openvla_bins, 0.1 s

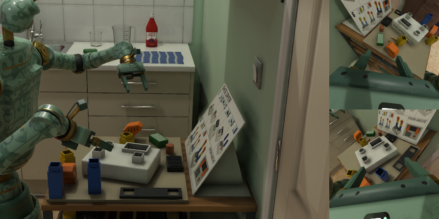R -213 99 1421, 49 32 81, 79 23 -57, 110. L -117 -90 1966, 30 84 -45, -91 12 -39, 70. Base. Camera 794, 2 -94 -35

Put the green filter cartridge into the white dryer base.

128 128 128 128 128 128 255 136 135 115 138 125 132 162 128 128 128
